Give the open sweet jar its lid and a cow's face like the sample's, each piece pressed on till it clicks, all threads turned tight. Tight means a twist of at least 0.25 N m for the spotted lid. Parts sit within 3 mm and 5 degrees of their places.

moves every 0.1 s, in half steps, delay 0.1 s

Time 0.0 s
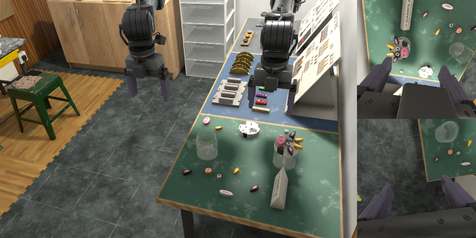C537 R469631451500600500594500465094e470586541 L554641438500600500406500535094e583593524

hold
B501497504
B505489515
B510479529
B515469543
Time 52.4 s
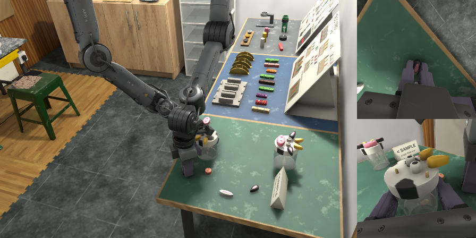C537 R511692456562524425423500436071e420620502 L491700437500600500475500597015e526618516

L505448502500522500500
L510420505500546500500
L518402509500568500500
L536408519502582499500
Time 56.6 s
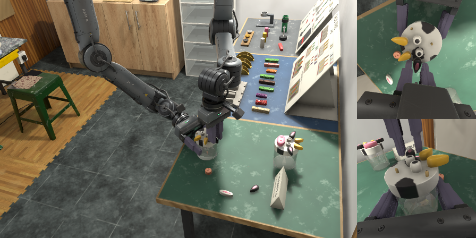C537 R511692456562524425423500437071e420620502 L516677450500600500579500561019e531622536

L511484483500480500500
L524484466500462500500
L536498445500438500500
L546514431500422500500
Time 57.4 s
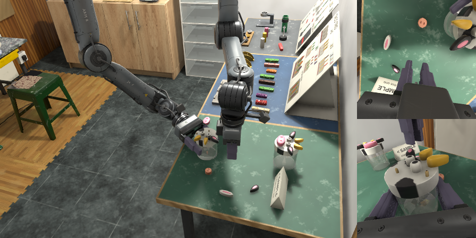C537 R511692456562524425423500437071e420620502 L529680431500600501512499599019e536619519

L543534436499422498500
L536528445499434498500
L525520462500452500500
L514512478500472500500
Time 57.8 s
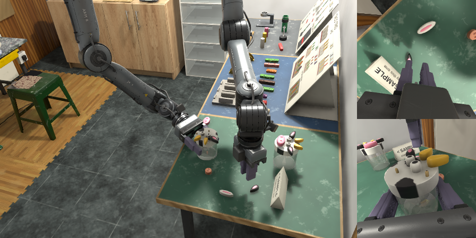C537 R511692456562524425423500437071e420620502 L538688416500600500455500589019e538613505

L506506492
hold
hold
hold
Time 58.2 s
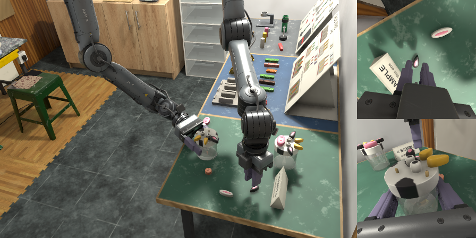C537 R511692456562524425423500437071e420620502 L540689414500600500444500583019e538611501

L503514503498502501511
L506530506
L506538506500502500500
L505536502500504500500
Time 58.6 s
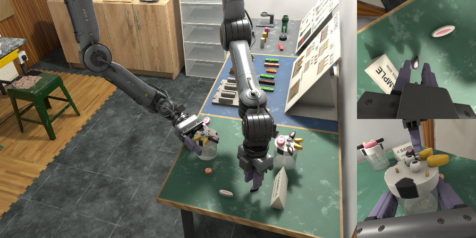C537 R511692456562524425423500437071e420620502 L541694415500600500445500584030e539611501

L503530501
L501526502
L500514500
hold
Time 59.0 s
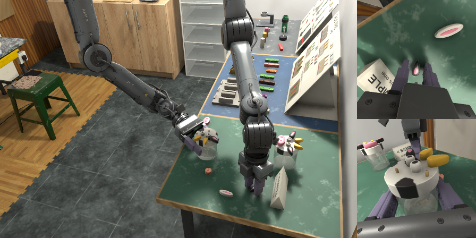C537 R511692456562524425423500437071e420620502 L541700415500600500446500584030e539610498

hold
L499500503500500500470
hold
hold
hold
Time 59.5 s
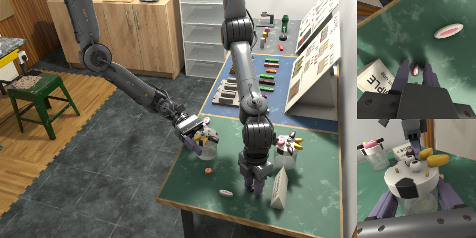C537 R511692456562524425423500437071e420620502 L541700415500600500446500584030e539610499

hold
hold
L500496500
L495478504500502500500
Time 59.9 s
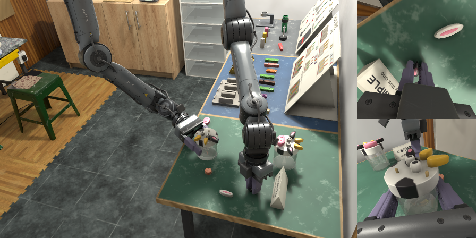C537 R511692456562524425423500437071e420620502 L541700415500600500446500584015e539610499

L489456510502508499500
L477436525502518499500
L465422540500524500500
L458416549500528500500
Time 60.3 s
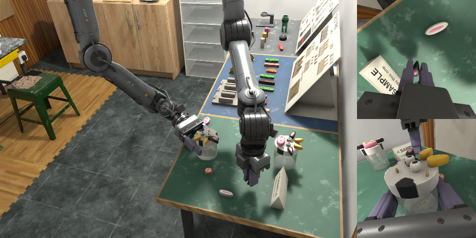C537 R511692456562524425423500437071e420620502 L538691417500600500453500588015e539614506

L456414549502530499500
L452416551502532499500
L446426557500532500500
L438450566501532502500
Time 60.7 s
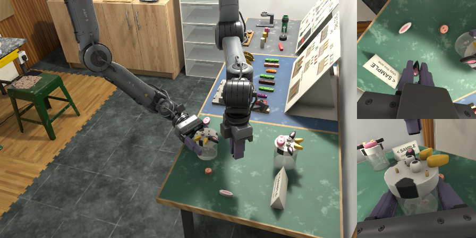C537 R511692456562524425423500437071e420620502 L529672429501600499474501597015e535619519

L430476573503532501500e484512558
L427504576502532499500
L430524578502532499500
L431532575501530502500
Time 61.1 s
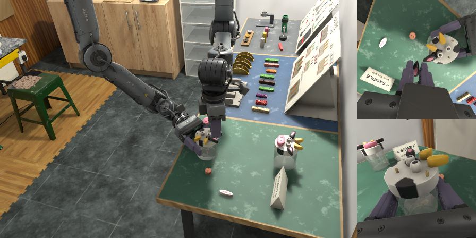C537 R511692456562524425423500437071e420620502 L514666444501600500498500600015e532622532

L437534567501526502500
L452528551500520500500
L468520535500514500500
L483510519
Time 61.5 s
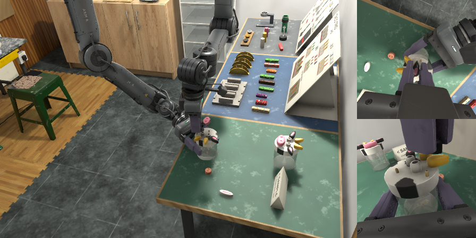C537 R511692456562524425423500437071e420620502 L500672459501600500518500598015e534623542

L496502506501502502500
hold
hold
L499508498
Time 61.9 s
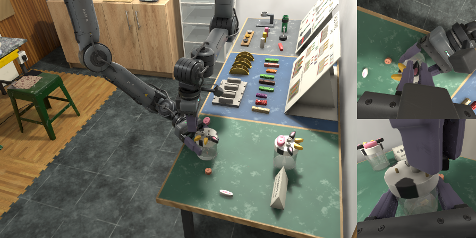C537 R511692456562524425423500437071e420620502 L498674461500600500522500598015e534623544

L501514497499498498500
L501514497
L502514499500498500500
L500516500
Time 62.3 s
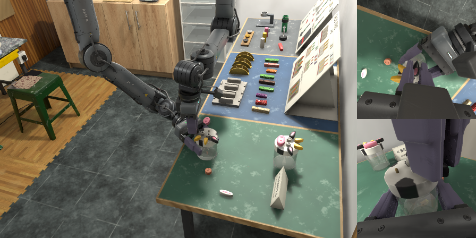C537 R511692456562524425423500437071e420620502 L498676461501600500521500598015e535623543

L500518500
L502522499
L504528499
L504530501
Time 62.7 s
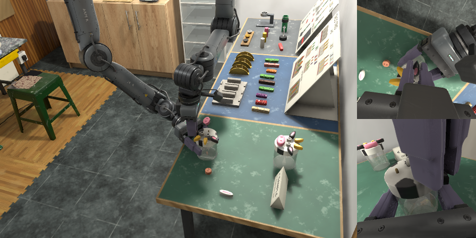C537 R511692456562523425423501436071e420620502 L498678461500600500520500598015e535623543

L504526499
L504510499
L504496499
L504494499
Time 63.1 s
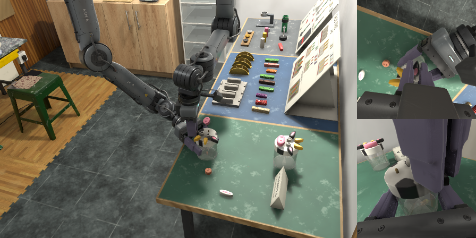C537 R511692456562523425423500437071e420620502 L498678461501600500520500598015e535623543

hold
hold
hold
L500496500499500498510
L502496499499500498504
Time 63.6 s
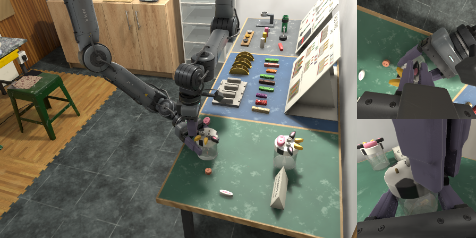C537 R511692456562524425423500437071e420620502 L498678461500600500520500598015e534623543

hold
hold
L501486504500502500500
L503464514
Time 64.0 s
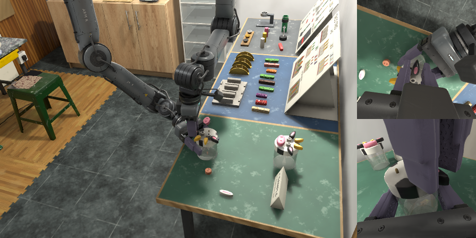C537 R511692456562524425423500436071e420620502 L498678461500600500520500598025e535623543

L507440532500504500500
L512420553500508500500
L519414572502510499500
L523418583502512499500
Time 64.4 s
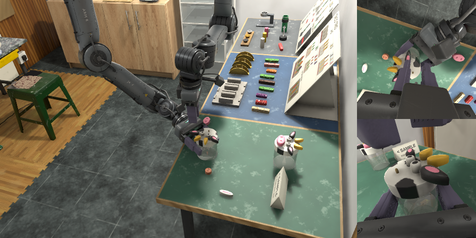C537 R511692456562524425423500437071e420620502 L500665468500600499524501597019e533623551

L525456589502512499500
L525518591502512499500
L522568581502512499500
L518596564500512500500
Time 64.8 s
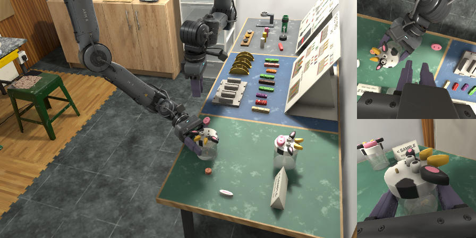C537 R511692456562524425423500437071e420620502 L505656487500600500532500595019e537619569

L515608550500510500500
L515610548500510500500
L510594541500510500500
L508568529500506500500
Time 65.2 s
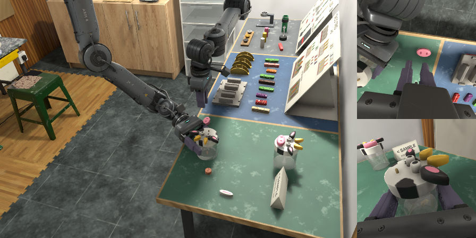C537 R511692456562524425423500437071e420620502 L509679499500600500540500592019e553615576

L503540516
L502516506500502500500
hold
hold
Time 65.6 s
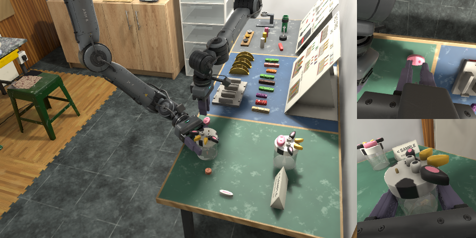C537 R511692456562524425423500437071e420620502 L510690504501600500543500590019e561614574

L500504500501496502539
L502512499501494502500
L504518499500492500500
L505520496500492500500
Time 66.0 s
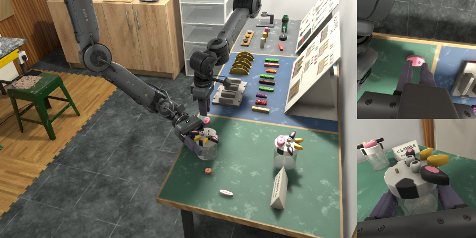C537 R511692456562524425423500437071e420620502 L510691504500600500541500591019e560614575

L503520497500492500500
L501520497500492500500
L502518499
L502516499500498500500
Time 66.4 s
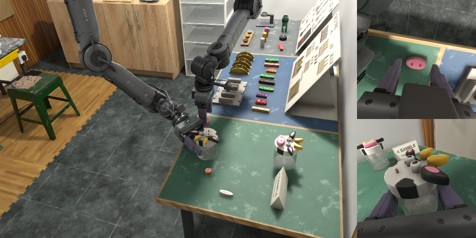C537 R511692456562524425423500437071e420620502 L511695503500600500535500593058e561615573

L502516499
L500516500
L500514500
L500510500
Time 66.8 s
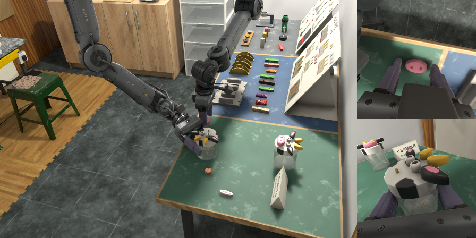C537 R511692456562524425423500437071e420620502 L512699503500600500535500594058e562615571

hold
hold
hold
L498500501500500500460
L498500501500500500460
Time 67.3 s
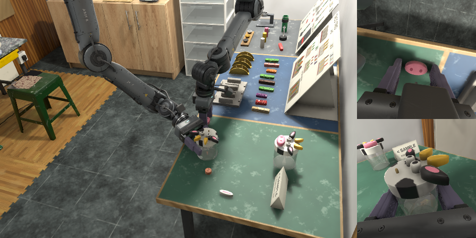C537 R511692456562524425423500437071e420620502 L512700503500600500535500594058e562615571

L500500500500500500460
hold
L500500500500500500460
L500500500500500500490
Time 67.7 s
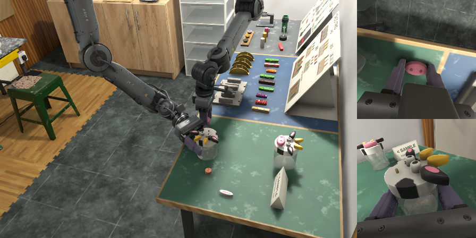C537 R511692456562524425423500437071e420620502 L511700503500600500535500594043e562615571

L501488496500496500490
L499466492498488501490
L498444482498472501500
L501426466500448500500
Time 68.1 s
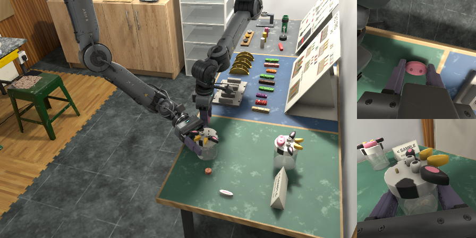C537 R511692456562524425423500437071e420620502 L511697502500600500531500595042e561615572

L499416449502432499500
R500500500 L500418441502424499500
L500432428500420500500
L501454413499418498500
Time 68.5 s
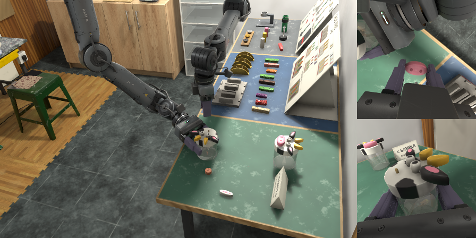C537 R511692456562524425423500437071e420620502 L511679492499600500482500598042e549617574

L501476406499420498500
L500494404500426500500
L499504418500440500500
L498506439500458500500
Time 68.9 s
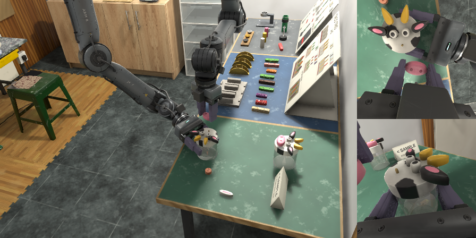C537 R511692456562524425423500437071e420620502 L512673472500600500429500570042e542622557

L500504464500474500500
hold
hold
L501500502
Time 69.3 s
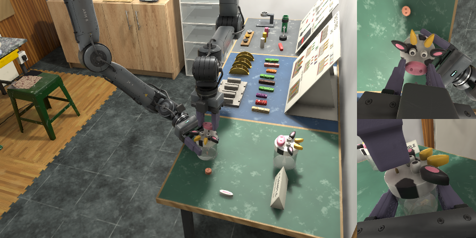C537 R511692456562524425423500437071e420620502 L511674462500600500415500553042e540623548

hold
L500504500
L499512498
L499516498498498501500
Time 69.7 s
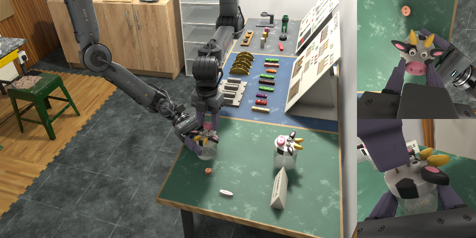C537 R511692456562524425423500437071e420620502 L511674463500600500415500553042e540623548

L499514498
L501514502500500500500
L502516499
L500520500
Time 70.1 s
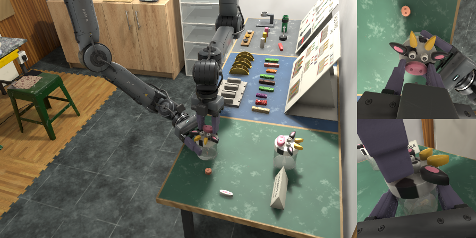C537 R511692456562524425423500437071e420620502 L511677462500600500415500552042e540623549

L500526500
L500530500
hold
L502518499
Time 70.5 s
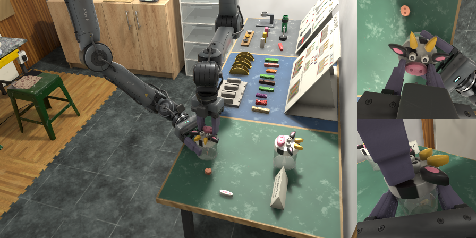C537 R511692456562523425423500437071e420620502 L511679462500600500415500552043e539623548

L502500499
L502494499
L500492500
hold
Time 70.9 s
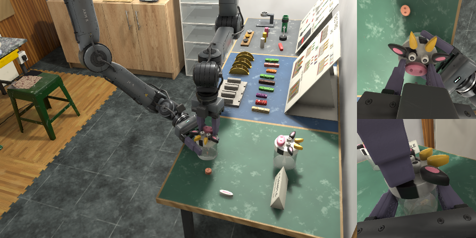C537 R511692456562524425423500437071e420620502 L511679462500600500415500552042e539623549

hold
hold
R500504500500500500523 L500496500500500500510
L500496500500500500508
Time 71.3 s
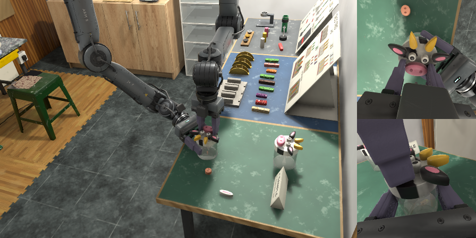C537 R511691456562524425423501437071e420620502 L511678463500600500415500552042e540623549

hold
hold
R499500498
L500502500
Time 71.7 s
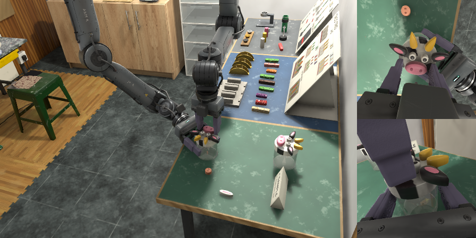C537 R511692456562524425423500437086e420620502 L511678462500600500415500552052e540623548

hold
hold
hold
hold
Le493500505
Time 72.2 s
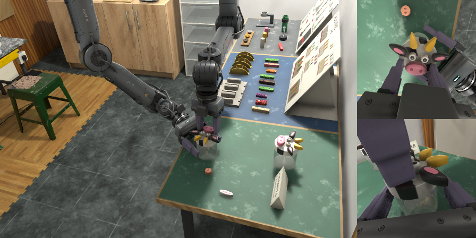C537 R511692456562524425423500437094e420620502 L511678462500600500415500552050e540623548

hold
Le486500503
Le482500502
Le483500500
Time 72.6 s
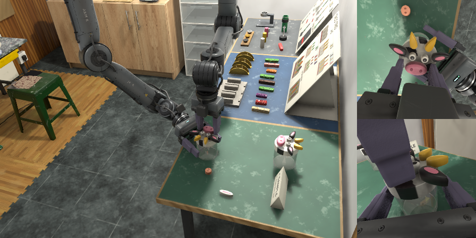C537 R511692456562524425423500437094e420620502 L511678462500600500415500552050e538623549

R496498506 L500494500
R485494518 L500482500500496500500
R473490533 L501468502500486500500e486500503
R466488542 L499456503500470500500e484500503
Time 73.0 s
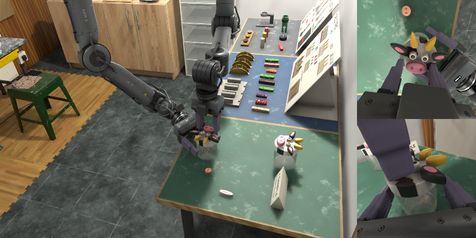C537 R510691458562524425423501437094e418620502 L511676462500600500414500551050e535623549

R461484546 L498454501500462500500
R458480551 L500464500500468500500
R462480549500500500500 L500476500500478500500
R471484538e462500518 L500490500
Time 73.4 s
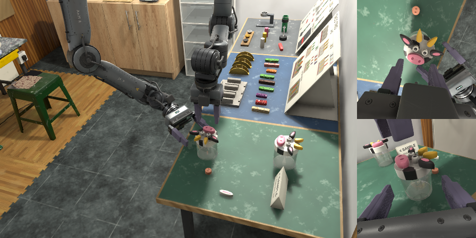C537 R501687468562524425423500437094e408620503 L511667463500600500404500529050e533623550

R481488524
R491494510
hold
R502500499
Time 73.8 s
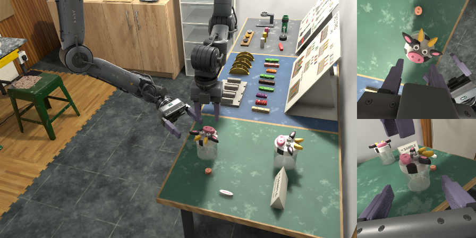C537 R496685474562524425423500437094e403620506 L511665463500600500403500525050e533623549

hold
hold
hold
hold
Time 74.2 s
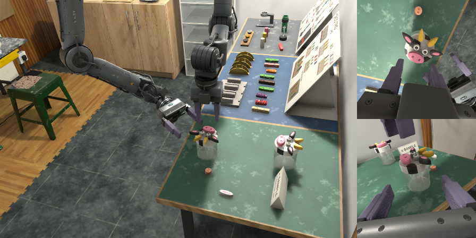C537 R497685474562524425423500437094e403620506 L511665463500600500403500525050e533623549

hold
hold
hold
hold
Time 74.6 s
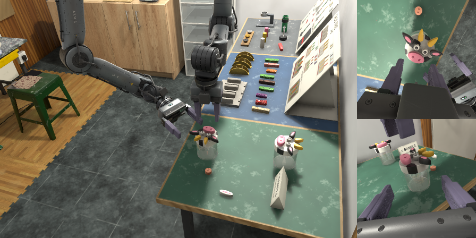C537 R497685474562524425423500437094e403620506 L511665463500600500403500525050e533623549

done
